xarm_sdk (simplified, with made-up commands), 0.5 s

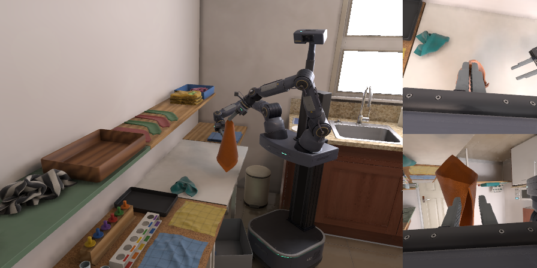R 349 -346 962, 27 88 -39, -96 29 0, 30. L 441 -182 1143, 49 -45 -75, -68 -73 0, 3. Base. Camera 1532 1277 1670, -49 -81 -33, -86 51 1
right.set_servo_cartesian([349.1, -346.4, 961.9, 180.0, 67.1, -107.0])
right.set_gripper_position(230)
left.set_servo_cartesian([440.7, -182.2, 1143.4, -179.9, -41.8, -42.8])
left.set_gripper_position(22)
base.move(0.0, 0.0, 0.0)

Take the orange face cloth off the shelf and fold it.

right.set_servo_cartesian([362.5, -316.4, 964.8, 180.9, 65.1, -97.2])
right.set_gripper_position(199)
left.set_servo_cartesian([440.6, -182.3, 1143.4, -179.9, -41.8, -42.9])
left.set_gripper_position(3)
base.move(0.0, -0.1, 0.0)
